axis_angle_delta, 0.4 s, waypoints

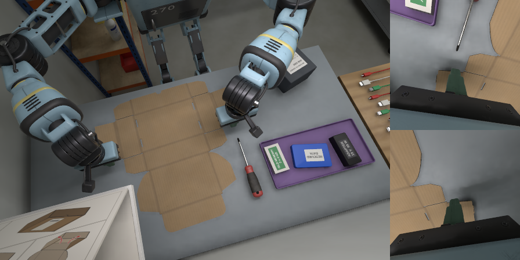R 608 -370 52, -1 -5 -100, 1 -100 5, 0. L 606 51 52, -1 4 -100, 1 -100 -4, 0. Base. Camera 807 -120 703, -32 6 -95, 30 95 -4

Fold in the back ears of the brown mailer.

right position: 1.0 0.9 -0.5; rotation: -0.20 -0.97 -0.15 0.3
left position: 1.0 -1.0 -0.6; rotation: 0.09 -1.00 0.01 0.5; gripper: 0.0
base: 0.0 0.0 0.0
